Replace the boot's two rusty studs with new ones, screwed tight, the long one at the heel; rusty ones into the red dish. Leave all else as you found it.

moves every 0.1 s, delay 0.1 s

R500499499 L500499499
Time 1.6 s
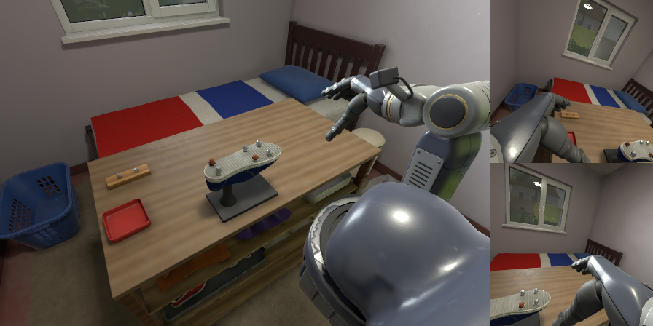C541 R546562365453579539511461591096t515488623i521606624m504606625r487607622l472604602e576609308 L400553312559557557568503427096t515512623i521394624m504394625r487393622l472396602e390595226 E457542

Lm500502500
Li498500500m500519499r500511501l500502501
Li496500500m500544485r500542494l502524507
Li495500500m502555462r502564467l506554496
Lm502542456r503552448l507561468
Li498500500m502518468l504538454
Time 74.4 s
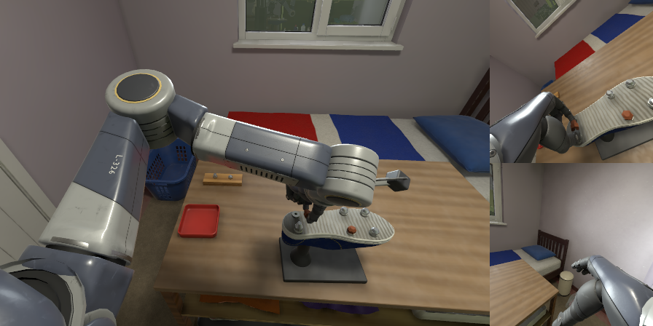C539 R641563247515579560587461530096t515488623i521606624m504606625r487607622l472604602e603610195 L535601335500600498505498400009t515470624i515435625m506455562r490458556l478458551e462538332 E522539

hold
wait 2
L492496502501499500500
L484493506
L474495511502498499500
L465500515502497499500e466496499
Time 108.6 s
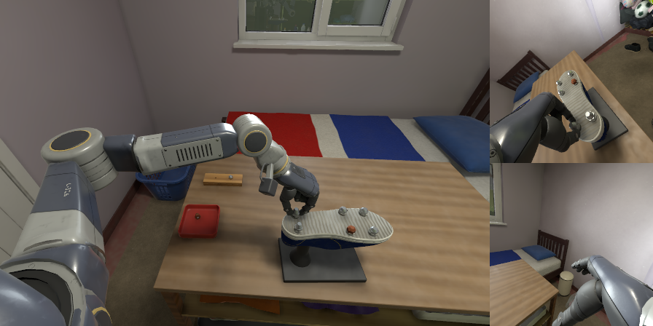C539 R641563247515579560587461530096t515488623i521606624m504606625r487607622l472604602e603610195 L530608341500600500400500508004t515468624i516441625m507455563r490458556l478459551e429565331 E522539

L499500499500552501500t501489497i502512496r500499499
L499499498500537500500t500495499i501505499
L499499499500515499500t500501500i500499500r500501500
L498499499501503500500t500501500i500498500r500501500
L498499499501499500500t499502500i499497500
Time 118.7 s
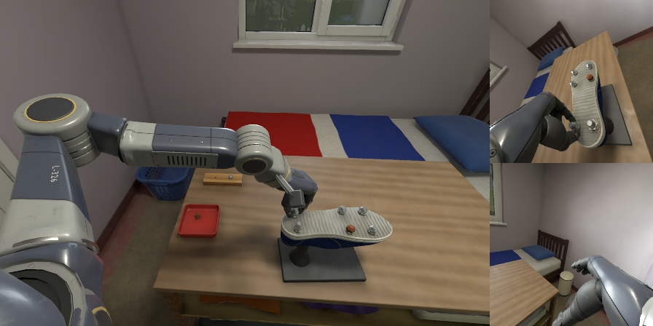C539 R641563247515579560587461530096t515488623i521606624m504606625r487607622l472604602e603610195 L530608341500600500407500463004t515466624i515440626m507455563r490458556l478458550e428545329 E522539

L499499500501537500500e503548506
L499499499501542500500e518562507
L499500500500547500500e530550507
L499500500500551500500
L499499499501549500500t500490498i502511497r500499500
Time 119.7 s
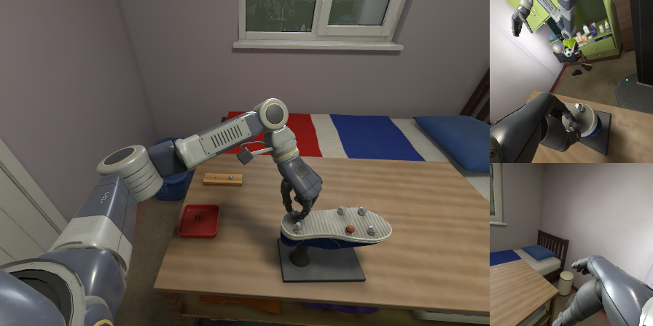C539 R641564247515579560587461530096t515488623i521606624m504606625r487607622l472604602e602610195 L530609341500600500428501569008t516469625i515438626m507455562r490458556l478458550e444573334 E522539

L499500500500457501500t500505500i500495500m500501505r500501502l500502503
L498499500501451500500t499502500m500501504r500501506l500501503e462493491
L498499499501453499500m500501507l501502506
L499499499500455499500l501501503e480479495
L500499499499457499500r500500502l501502503
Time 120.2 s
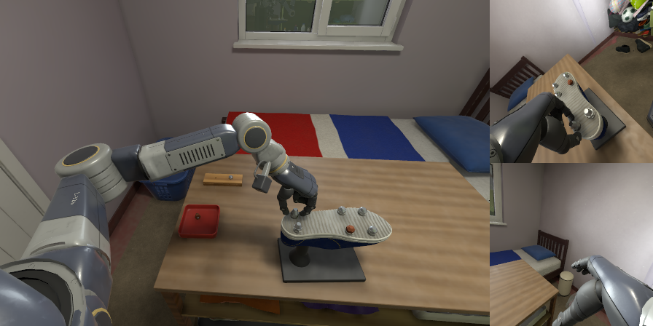C539 R641563247515579560587461530096t515488623i521606624m504606625r487607622l472604602e603610195 L530609342499600501400499501013t515473625i515433626m507457568r490459561l478460555e430569331 E522539

Re501500500 L500499499500459500500m500500502r500500502l501501503e499485500
L499499499500459500500m500500502r500500502
L499500499500458499500r500500502l500500502
L499500500500456500500m499500502r500500502
L500499500500451500500m499500502l500500501e542488511
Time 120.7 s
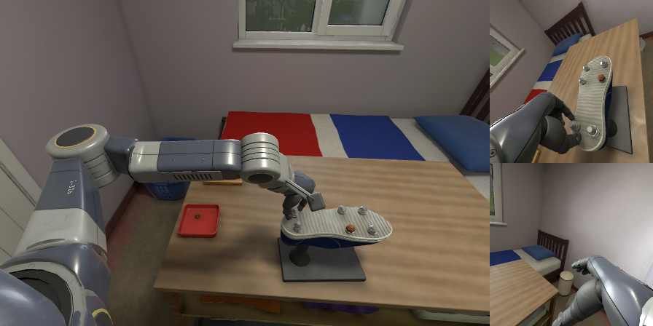C539 R641563247515579560587461530096t515488623i521606624m504606625r487607622l472604602e603609195 L529608341500600500429500430013t515473625i515433626m507457572r490459564l479461559e430560332 E522539

L500499499500447500500
L500499499500446500500m500499502e556495507
L499500499500446501500i500501499e557491502
L499500499500446501500e555476496
L498500499500447501500e550466490
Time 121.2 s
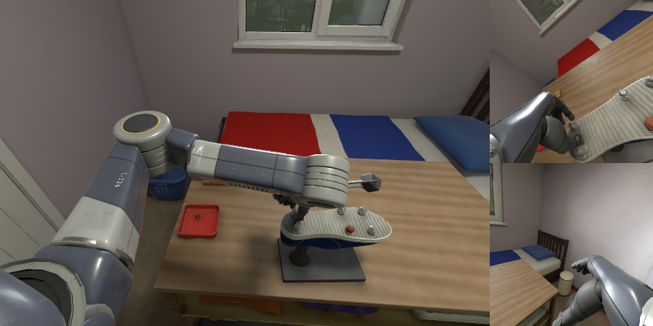C539 R641564247515579560587461530096t515488623i521606624m504606625r487607622l472604602e602610195 L530609341500600500520500402013t515473625i515433625m506456574r490459565l479461559e456555335 E522539

L498499499500447501500e546463485
L499499498500458500500t500494500i500504500e533473486
L500498499500480499500e516484491
hold
L498499500500501500500t500495500i500504500e502492497
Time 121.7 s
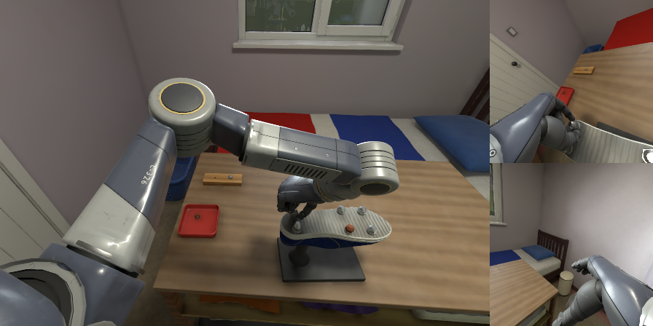C539 R640563247515579560587461530096t515488623i521606624m504606625r487607622l472604602e602610195 L529608341500600500577500436007t515468625i516437625m506456574r490459565l479461559e475540330 E522539

Lt500495500i500504500e502492497
L499500499500501500500t500500499i500504500
L498500499499513500500t500496498i500502499
L498500500499534500500t501491497i501507497m500500498r500500499l500499499
L498500500500548500500t501486496i502512496m500500497r500500497l501500497
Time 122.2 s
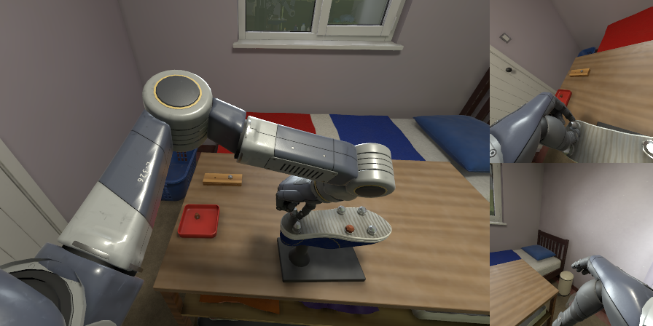C539 R640564247515579560587461530096t515488623i521606624m504606625r487607622l472604602e602610195 L529609341500600500566500425004t515467624i515438625m506456575r490459565l479461559e474537329 E522539

L498499500500553500500t501485496i502512496
L499499500500553499500m500500497r500500497l501500497
L499500500500553499500m500500497r500500497l500500497
L499500500500552499500m500500497
L499500500500550499500m500500497r500500497l500500498e447521499
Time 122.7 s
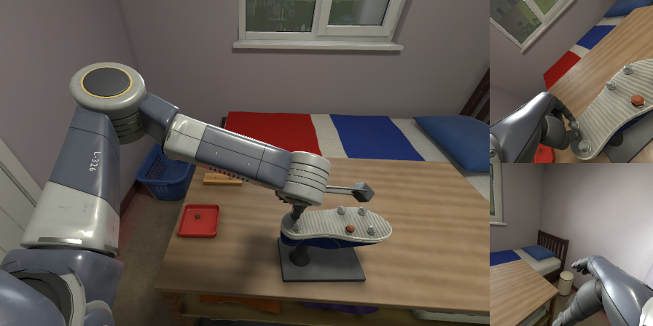C539 R641563247515579560587461530096t515488623i521606624m504606625r487607622l472604602e603610195 L530609341499600500473499404003t515466624i516439625m506456570r490460561l479461555e451535331 E522539

L499499500500547499500t500487496m500500497l500499498
L499500500500542499500i502512496m500500497r500499497
L500500501500538499500
L500499501500536499500m500500497l500499499
L500499500500536499500r499499498l500499499
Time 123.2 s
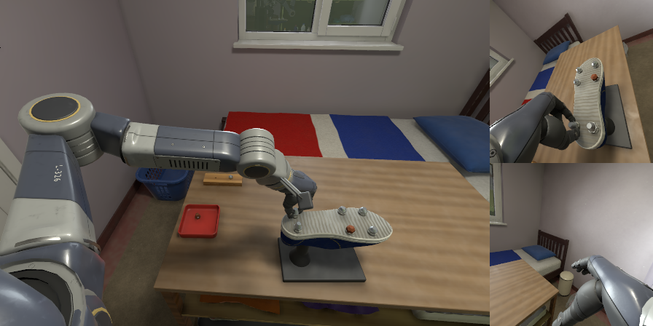C539 R641564247515579560587461530096t515488623i521606624m504606625r487607622l472604602e603610195 L530609341500600500408500460003t515466625i516439625m506456566r491459557l479460552e428548330 E522539

L500499500500537500500e496537503
L501499500500540500500m500499498r499499499l500499499e510553506
L500499500500544500500
L500500499500548500500
L500500499500552500500
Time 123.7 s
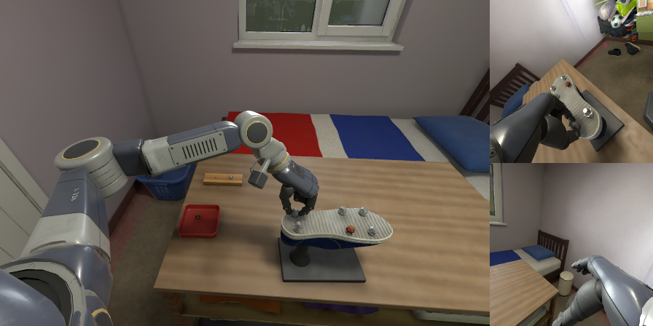C539 R641563247515579560587461530096t515488623i521606624m504606625r487607622l472604602e603610195 L530609342500600500404500528004t515466625i516440625m506455563r490458556l478458551e430566331 E522539

L500499498499545500500t500491497i501507498
L500499498499524500500t500499500i500501500
Lt500501500i500499500
Lt500502500i500497500
L499500498500492501500t499503500i500496500
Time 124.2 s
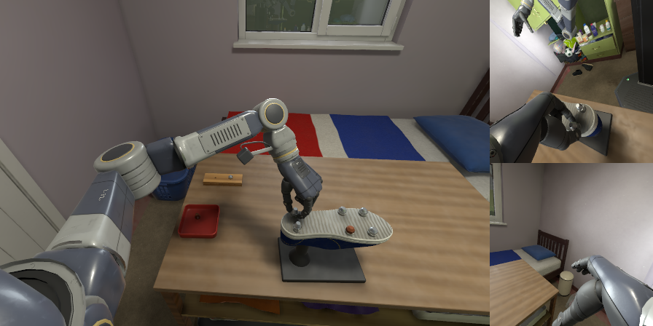C539 R641564247515579560587461530096t515488623i521606624m504606625r487607622l472604602e603610195 L530609341501600500429501571007t516469625i516439625m506455563r490458556l478458551e444570334 E522539

L499500499500471501500t499505499i499495500m500500502r500501501l500501501e476497496
L499500500500455501500t499505499i499497500m500502504r501503503
L498499499500452500500t500503499m500502508r500501506l501502505e464490491
L498499499500454499500t500501500i500499500m500501504r500501505l501501504
L499500499500456499500t500499500m500500502l501502504e483474495
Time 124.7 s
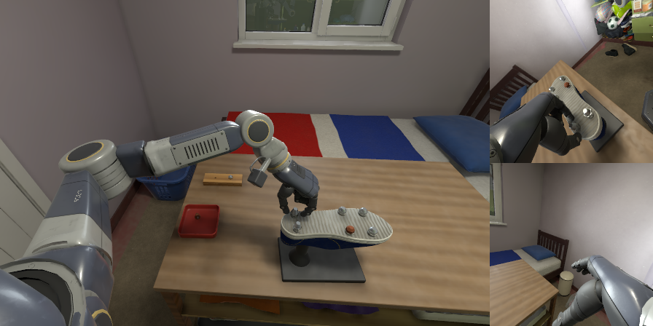C539 R641564247515579560587461530096t515488623i521606624m504606625r487607622l472604602e603610195 L530609342499600500401499513014t515474624i515434625m507457568r490460560l478460554e431568332 E522539

L499500499500459500500m500500502r500500502l500500504
L499499499500460500500r500500502e501480500
Re500500501 L500499499500460499500r500500502l500500502
L499499499500459500500m500500502r500500502l501500501e520486506
L499499500500456500500m500500502r500500502
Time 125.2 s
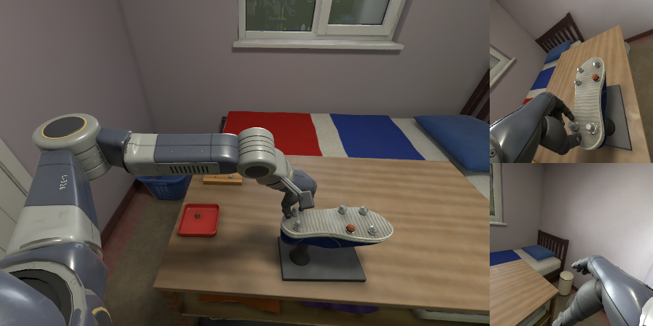C539 R641563247515579560587461530096t515488623i521606624m504606625r487607622l472604602e603609195 L530608342500600500420500440013t515473624i515433625m507457571r490460564l478461559e428555331 E522539

L499500500500452500500m500500502
L500499500500449500500m500500502e551490509
L500500499500447500500
L499500499500446500500e557498502
L498501498499447501500m499499501e555484495
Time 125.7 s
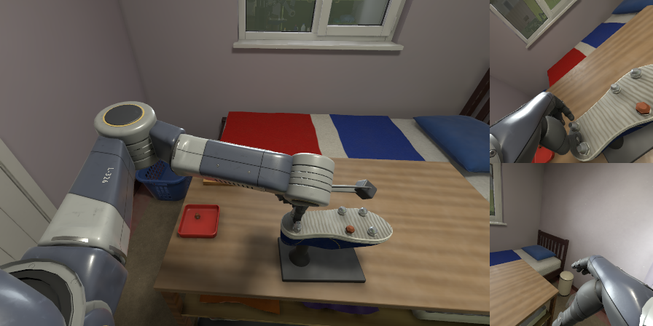C539 R641564247515579560587461530096t515488623i521606624m504606625r487607622l472604602e603610195 L530609342501600500510500401013t515473624i515433625m507457573r490460566l479461559e457551335 E522539

L498500498499447501500e551468488
L498499499500447501500e547466483
L499498499500460500500e533478486
L499498499500482500500
hold
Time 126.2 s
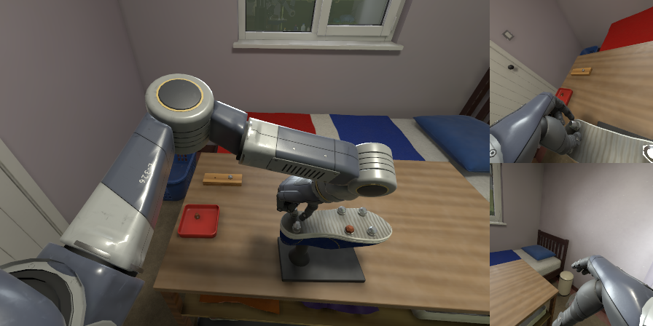C539 R640564247515579560587461530096t515488623i521606624m504606625r487607622l472604602e602610195 L529609341500600500576500434014t515473624i515433625m506456574r490460566l479461559e475539330 E522539

hold
Lt500496500i500504500
hold
Lt500496500i500504500
Lt500496500i500504500
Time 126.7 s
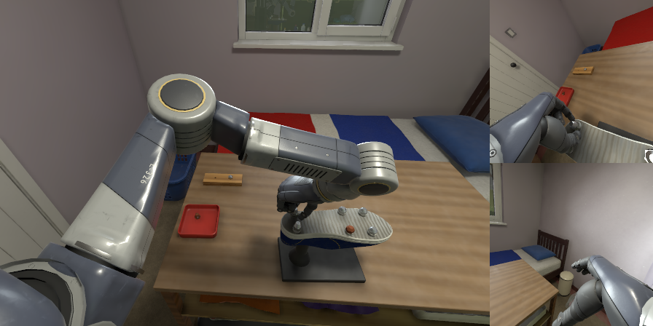C539 R640564247515579560587461530096t515488623i521606624m504606625r487607622l472604602e602610195 L529609341500600500576500435009t515470624i515436625m506456574r490460566l479461559e476538329 E522539

Li500504500
Lt500496500i499500500
Lt500496500i500499500
Lt500498499i501504499
Lt500494498i501510498m500500498r500500498l500500499
Lt501490496i502515495m500500497r500500497l500500497
Lt501489496m500500497
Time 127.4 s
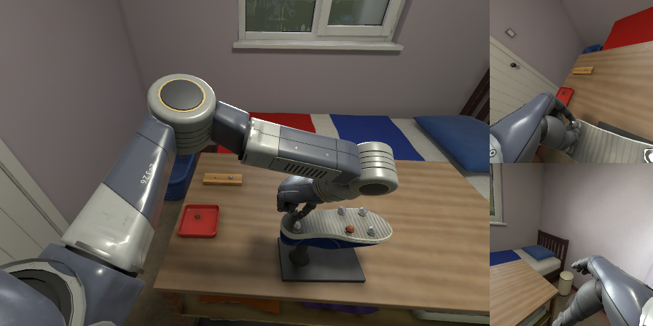C539 R640564247515579560587461530096t515488623i521606624m504606625r487607622l472604602e603610195 L529609341500600500576500435003t515466624i515439625m506456573r490460564l479461558e476539329 E522539

Lt501488496m500500497r500500497
Li502512496m500500497r500500497l501499498
Lm500500497l501499498
Lm500500497r500500497l501499498
L499499499500514500500m500500497l500500498
L499499500500535499500m500500497r500499497l500500498e478487501
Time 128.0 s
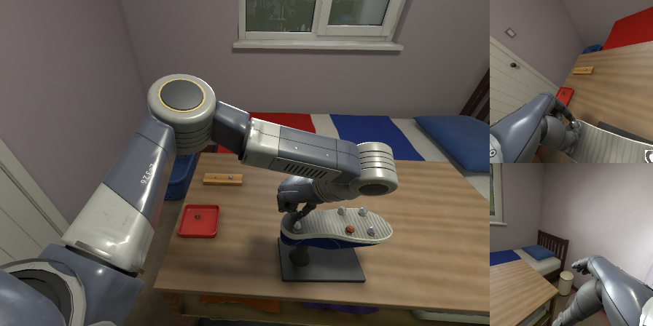C539 R641564247515579560587461530096t515488623i521606624m504606625r487607622l472604602e603610195 L529609341499600500574500433003t515466624i516439625m506456568r490460560l479460554e474538329 E522539

L499499500500549499500
L498500499500553500500i502513496m500500497l500499498e455497506
L498500500500553500500
L499499500500553499500m500499498r500499499
L499499499500551499500e446505498
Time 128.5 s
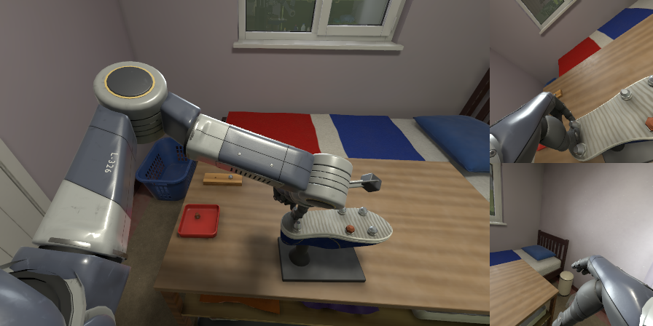C539 R641563247515579560587461530096t515488623i521606624m504606625r487607622l472604602e603609195 L529609342499600500500500400003t515466624i516440625m506456564r490459557l479459552e456535331 E522539

L499500499500548500500e450517498
L499500499500545500500m500500499r499499499l500499499
L499500499499541499500
L499500499500538499500
L499499499500537500500
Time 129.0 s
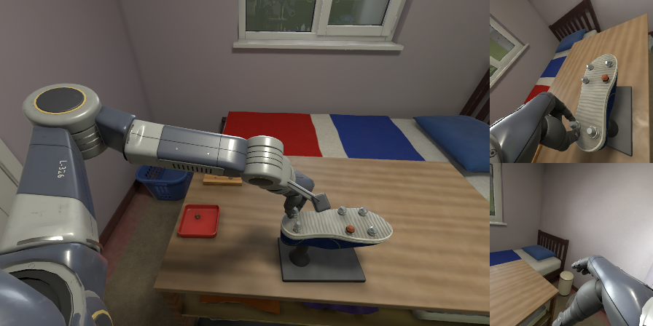C539 R641563247515579560587461530096t515488623i521606624m504606625r487607622l472604602e603610195 L529609342500600500423500436004t515466624i515439625m506455563r490458556l478458551e431543329 E522539

L499499499500537500500
L500499499500537500500e498540504
L499499499500529499500t500494498i501507498e503539504
Lt500499500i500499500
L499500499t500501500i500498500
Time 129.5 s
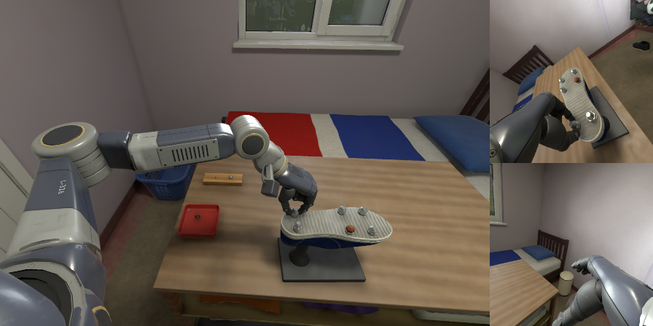C539 R641563247515579560587461530096t515488623i521606624m504606625r487607622l472604602e603610195 L529609342500600500400500496004t515466624i515440625m506455562r490458556l478458551e426560330 E522539

Lt500502500i500497500
L499500499500491501500t500503500i500496500
L500500500500476501500t500504500
L500499500501465500500m500500502r500501502l500501501
L499499498501462500500m500501505r500501504l500502504e507492502
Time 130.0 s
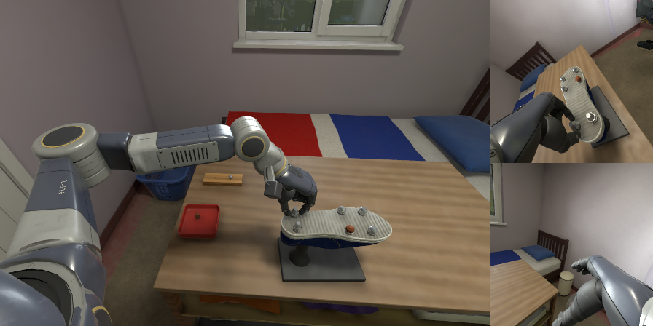C539 R641563247515579560587461530096t515488623i521606624m504606625r487607622l472604602e603610195 L529609342500600500402499481010t515470624i515435626m506455562r490458556l478458551e426557330 E522539

L500499498500461500500t500502500i500499500m500500506r501503505l501503504e514519507
L500500500500458499500m500501504r500501506l501501505e523525510
L499500500500454500500m500500502
L499499500500461500500m500502505r500499503l500500503
L499499499501479500500r500500502
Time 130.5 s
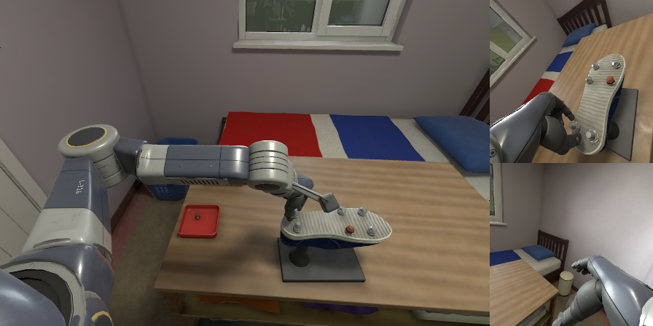C539 R641564247515579560587461530096t515488623i521606624m504606625r487607622l472604602e603610195 L530609342500600500443500418013t515473624i515433626m506456568r490460563l478460556e436560333 E522539

Lr500500502l500500502
Lm500499502r500500502
Lt500496500i500506500m500499502l501500502
hold
Li500506500
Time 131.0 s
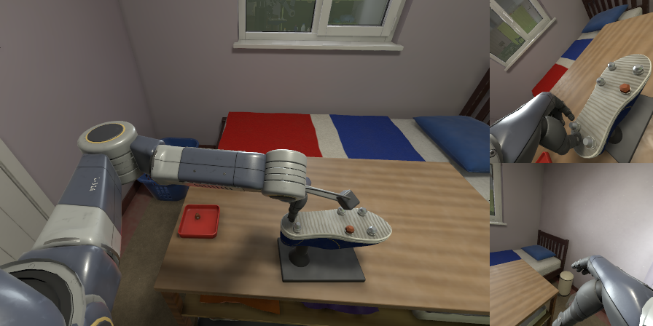C539 R641564247515579560587461530096t515488623i521606624m504606625r487607622l472604602e602610195 L529609342500600501459500409012t515472624i515434626m506457573r490460566l478460559e441560334 E522539

Lt500497500i500506500
Lt500497500i501506500
Lt500499500i500502499
Lt500496499i501506498m500500499l500500499
Lt501491497i502510496m500500497r500500497l500500497
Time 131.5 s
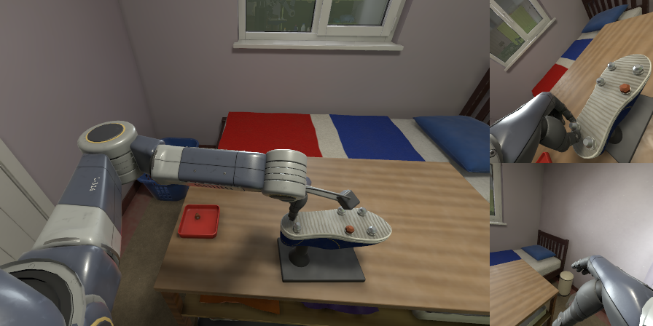C539 R641564247515579560587461530096t515488623i521606624m504606625r487607622l472604602e602610195 L529609342500600501459500409006t515469624i516440626m506457574r490460566l479461560e441560334 E522539

Lt501488496i502514495
Lm500500497r500500497
L499499499t501488497m500500497r500500497l501499498
Lm500500497l501499498
Lm500500497r500500497l501499498
Lm500500497r500500497l500500498
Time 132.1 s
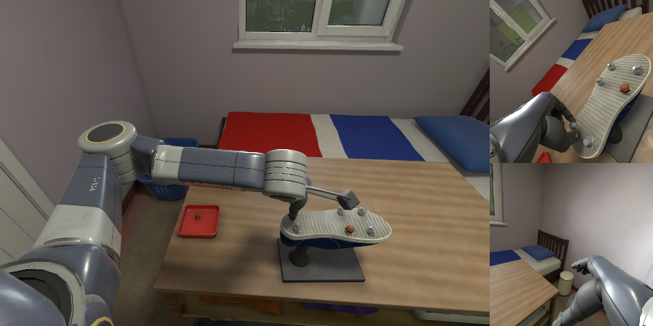C539 R641564247515579560587461530096t515488623i521606624m504606625r487607622l472604602e602610195 L529609342500600500459500409004t515468624i516441625m506456570r490460562l479460556e441560334 E522539

hold
L499499499500506500500t502482494i503519493m500500497r500499497l500500498e493499499
L499499499500518500500t503476491i505524490m500500497l500499498
L499499499500529500500t503476490i505524489e475504494
L499500499499534500500t503475490i505525489m500499498r499499499l500499498
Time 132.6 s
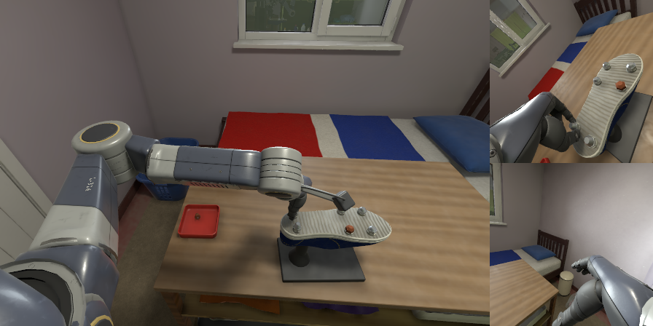C539 R641564247515579560587461530096t515488623i521606624m504606625r487607622l472604602e602610195 L529609342499600500448500415003t515468624i516442625m507456565r490459558l479459553e437560334 E522539

L499500499499536499500
L499499498500537499500r500499499
L499499498501537500500
L500500498500537500500t499476491i505526488m500500499r500499499
L500500498500537500500e505514501
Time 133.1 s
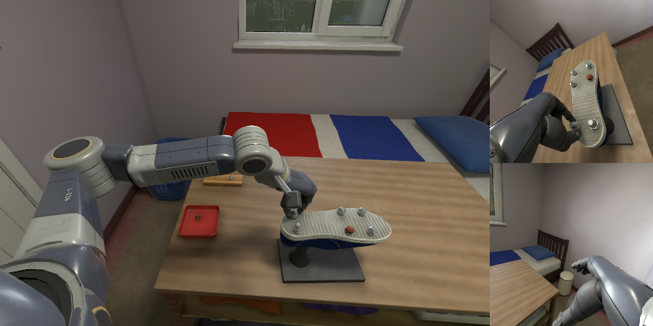C539 R641564247515579560587461530096t515488623i521606624m504606625r487607622l472604602e602611195 L530610342500600500406500466003t519467624i516442626m507455563r490458556l478458551e427566330 E522539

L499499497500537500500
L499499497500531500500t495476490
L499500497500517500500t492477491
L499500496500506500500t489477491
hold
